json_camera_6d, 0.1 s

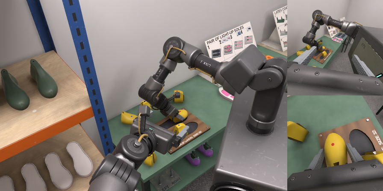R 185 103 1400, 59 41 70, 48 51 -71, 66. L 70 80 764, 50 -28 82, 85 34 -40, 110. Base. Camera 1019, -8 -78 -62
{"right": {"position": [0.185, 0.103, 1.400], "rotation": [0.648, -0.754, -0.106, 0.482, 0.514, -0.710], "gripper": 0.066}, "left": {"position": [0.070, 0.080, 0.764], "rotation": [0.167, -0.896, -0.411, 0.850, 0.342, -0.400], "gripper": 0.110}, "base": [0.000, 0.000, 0.000]}

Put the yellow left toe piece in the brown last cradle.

{"right": {"position": [0.185, 0.103, 1.400], "rotation": [0.648, -0.755, -0.106, 0.482, 0.514, -0.710], "gripper": 0.054}, "left": {"position": [0.070, 0.080, 0.764], "rotation": [0.167, -0.896, -0.411, 0.850, 0.342, -0.400], "gripper": 0.110}, "base": [0.000, 0.000, 0.000]}
